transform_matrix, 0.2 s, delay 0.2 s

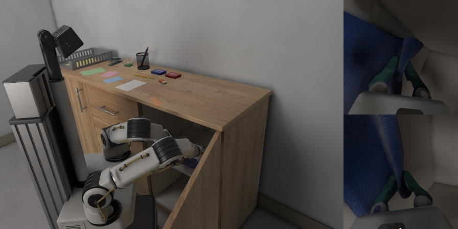R 511 209 457, 33 67 -67, 47 50 73, 5. L 340 356 457, 13 72 -68, 46 56 69, 5. Camera 316 -885 1278, 2 89 -45, 100 -5 -6
right matrix: -0.820 0.471 0.326 0.511 0.552 0.499 0.668 0.209 0.152 0.728 -0.669 0.457; gripper: 0.005
left matrix: -0.877 0.462 0.135 0.340 0.406 0.562 0.720 0.356 0.257 0.686 -0.680 0.457; gripper: 0.005

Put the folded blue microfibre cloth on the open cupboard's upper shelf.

right matrix: -0.820 0.472 0.325 0.511 0.552 0.499 0.668 0.209 0.153 0.727 -0.669 0.458; gripper: 0.015
left matrix: -0.877 0.460 0.137 0.340 0.407 0.560 0.721 0.356 0.255 0.689 -0.679 0.457; gripper: 0.020
